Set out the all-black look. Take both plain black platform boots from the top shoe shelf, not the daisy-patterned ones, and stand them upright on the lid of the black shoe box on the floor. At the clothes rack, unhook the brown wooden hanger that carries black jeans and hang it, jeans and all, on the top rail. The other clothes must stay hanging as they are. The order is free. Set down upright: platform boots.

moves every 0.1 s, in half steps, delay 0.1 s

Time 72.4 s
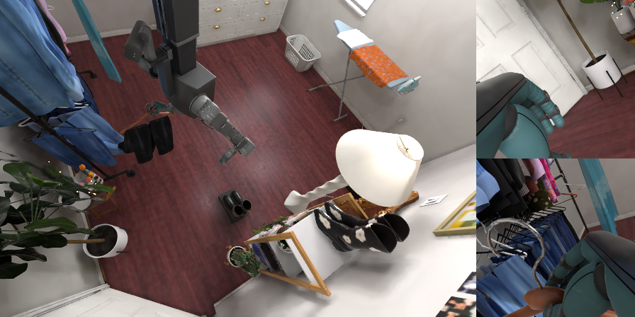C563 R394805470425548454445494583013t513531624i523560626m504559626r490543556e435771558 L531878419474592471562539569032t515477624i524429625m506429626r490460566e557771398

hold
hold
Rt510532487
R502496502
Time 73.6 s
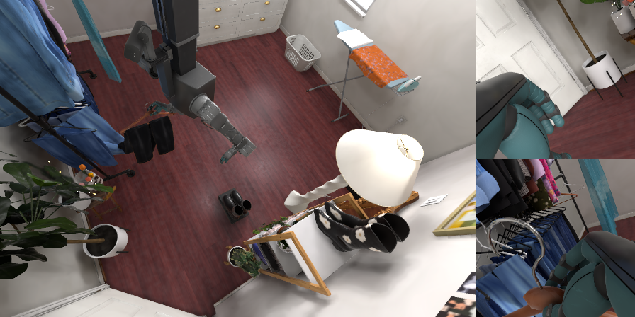C563 R394805470425548454445494583013t513531624i523560626m504559626r490543556e435771559 L531878419474592471562539569032t515477624i524429625m506429626r490460566e557771398

hold
hold
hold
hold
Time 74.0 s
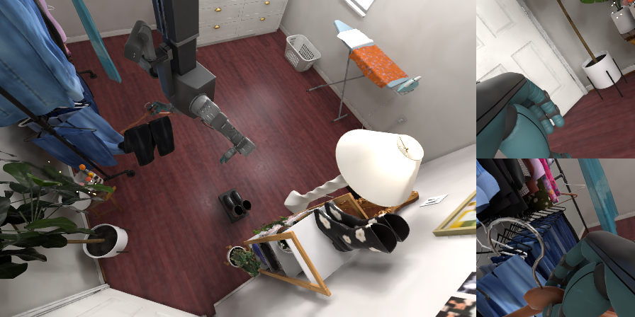C563 R394805470425548454445494583013t513531624i523560626m504559626r490543556e435771559 L531878419474592471562539569032t515477624i524429625m506429626r490460566e557771398

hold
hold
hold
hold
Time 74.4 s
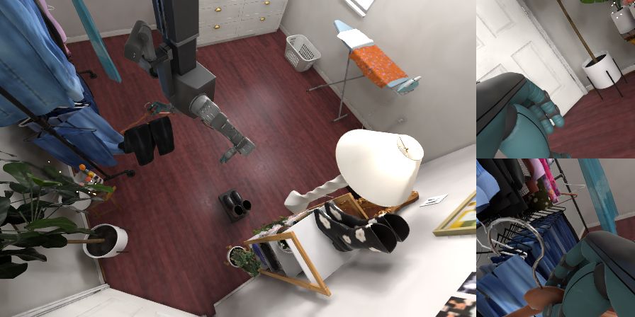C563 R394805470425548454445494583013t513531624i523560626m504559626r490543556e435771559 L531878419474592471562539569032t515477624i524429625m506429626r490460566e557771398

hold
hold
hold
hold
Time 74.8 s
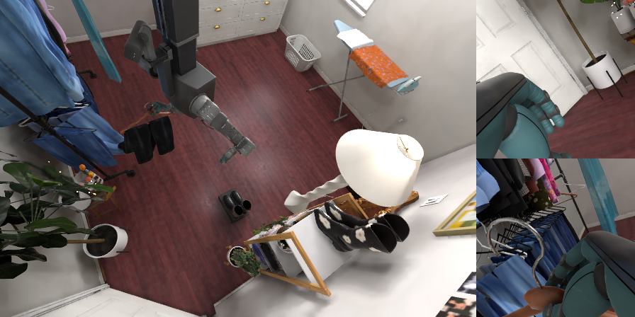C563 R394805470425548454445494583013t513531624i523560626m504559626r490543556e435771559 L531878419474592471562539569032t515477624i524429625m506429626r490460566e557771398

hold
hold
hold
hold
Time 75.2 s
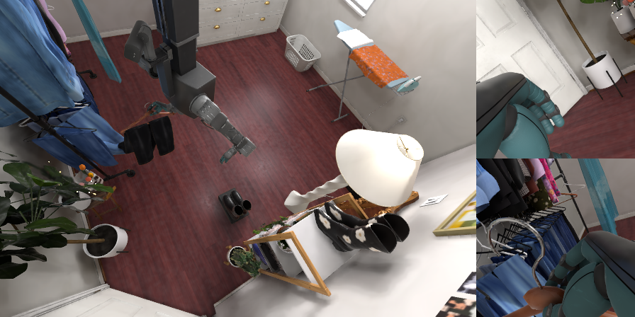C563 R394805470425548454445494583013t513531624i523560626m504559626r490543556e435771559 L531878419474592471562539569032t515477624i524429625m506429626r490460566e557771398

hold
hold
L477502497500504500500
L453504491500510502500
L424506482498516504500
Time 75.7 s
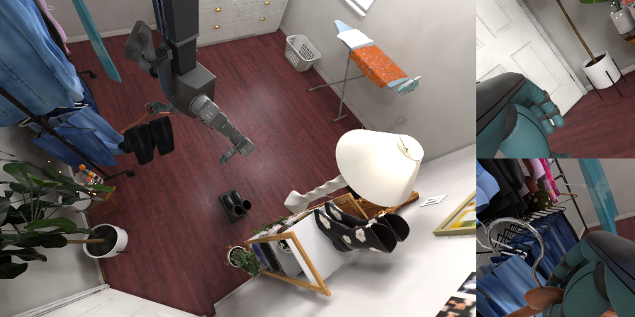C563 R394805470425548454445494583013t513531624i523560626m504559626r490543556e435771559 L530878419474592472562538568032t515477624i524429625m506429626r490460566e557772397

L405508479498520504500
L395508476498522504500
L393508476500524502500
Rt511531487i497482493m501484491 L393508476500524504500
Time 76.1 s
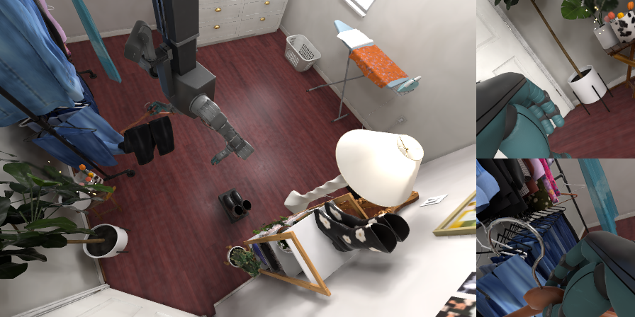C563 R394805470425548454445494583013t513531624i523560626m504559626r490543556e435771559 L511880415468591475570541559032t515477624i524429625m506429626r490460566e554773392

L395508476498524504500
L395508478498524504500
L395508478500524504500
L395508478500524504500
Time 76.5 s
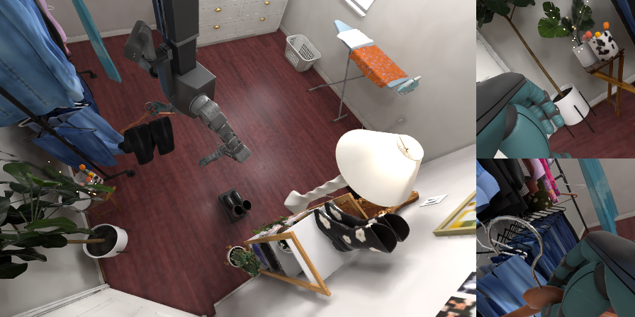C563 R394805470425548454445494583014t515531625i522560626m508558626r490543556e435771559 L488881410462590480578543545032t515477624i524429625m506429626r490460566e549774386

L395506476498524504500
L393506476498524504500e457518473
L393508476500524504500
Rt507532487 L393508476500524504500
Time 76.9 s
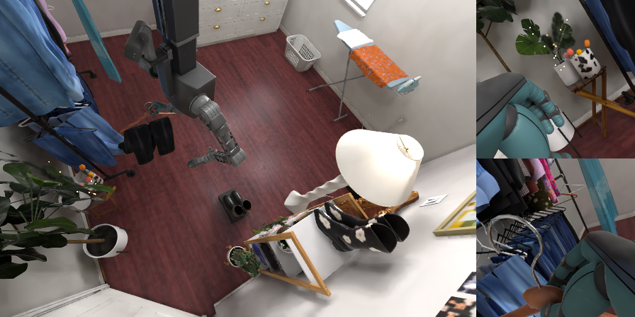C563 R394805470425548454445494583014t516531625i522560626m508558626r490543556e435771559 L465883406457589486584546530032t515477624i524429625m506429626r490460566e541778381

L397508475500524504500
L395508478498524504500
L395508476498524504500
L393508476500524504500
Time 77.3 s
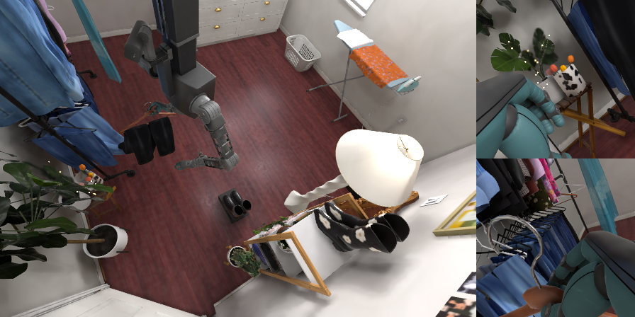C563 R394805470425548454445494583014t515531625i522560626m508558626r490543556e436771558 L442885401452588494586548515032t515477624i524429625m506429626r490460566e530782376

L395508476500524504500
L393508476498522504500
L393508476498522504500
L393506476498522504500
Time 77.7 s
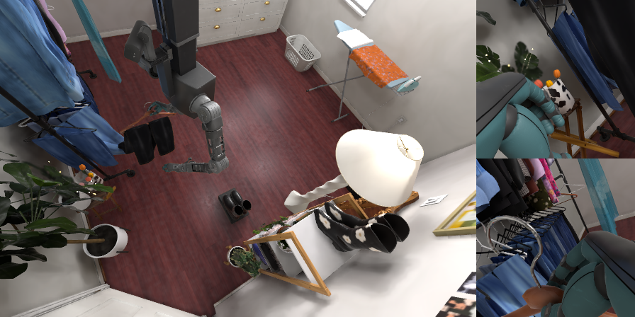C563 R394805470425548454445494583014t515531625i522560626m508558626r490543556e436771558 L422886397450586501586550501032t515477624i524429625m506429626r490460566e513786372

L397506475498522502500
Ri499483493m497484490 L415506481500518502500
L440504489500512502500e411488492
L471502493500506500500e441486491
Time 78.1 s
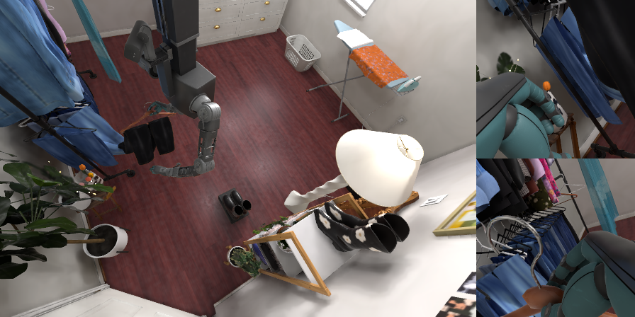C563 R394805470425547454445494583013t515531625i522560626m506558626r490543556e436771559 L398888391448585509584553486032t515477624i524429625m506429626r490460566e492786370

Le477492495
Rm503486492 L502502500
hold
hold
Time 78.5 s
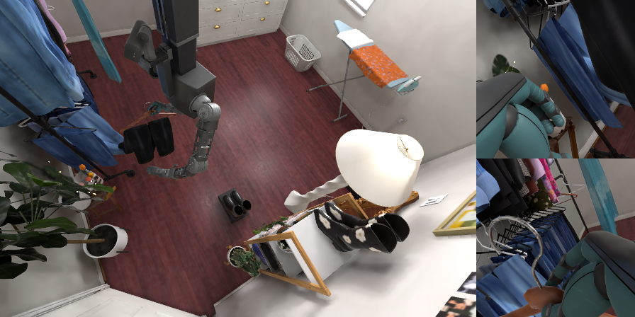C563 R394805470425548454445494583013t515531625i523560626m503557625r490543556e435771559 L394888391448585511583553483032t515477624i524429625m506429626r490460566e484785369

hold
Rt506532487
hold
hold
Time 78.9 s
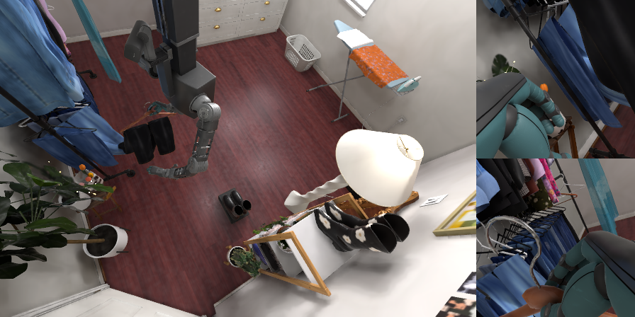C563 R394805470425548454445494583013t515530625i523559626m506558625r490543556e435771559 L394888391448585511583553483032t515477624i524429625m506429626r490460566e484785369

hold
hold
hold
hold
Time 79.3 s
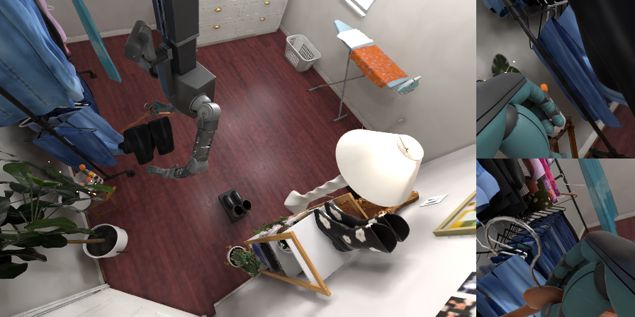C563 R394805470425548454445494583013t515530625i523559626m506558625r490543556e435771559 L394888391448585511583553484032t515477624i524429625m506429626r490460566e484785369

hold
hold
hold
hold
